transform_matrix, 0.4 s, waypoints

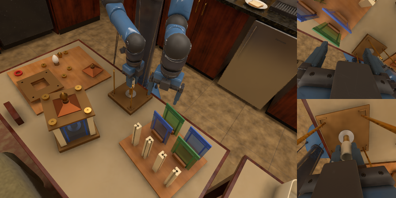R 440 138 115, 0 0 -100, 94 -35 0, 28. L 557 312 237, 0 0 -100, 0 -100 0, 94. Base. Camera 1026 358 765, -62 -13 -77, -36 93 13
right matrix: 0.354 0.935 0.001 0.440 0.935 -0.354 -0.002 0.138 -0.001 0.001 -1.000 0.115; gripper: 0.028
left matrix: 1.000 0.000 -0.001 0.557 0.000 -1.000 0.000 0.312 -0.001 0.000 -1.000 0.237; gripper: 0.094
base: 0.000 0.000 0.000

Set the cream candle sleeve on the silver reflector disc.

right matrix: 0.365 0.931 0.003 0.439 0.931 -0.365 -0.003 0.137 -0.002 0.004 -1.000 0.094; gripper: 0.000
left matrix: 1.000 0.000 0.000 0.556 0.000 -1.000 0.000 0.312 0.000 0.000 -1.000 0.237
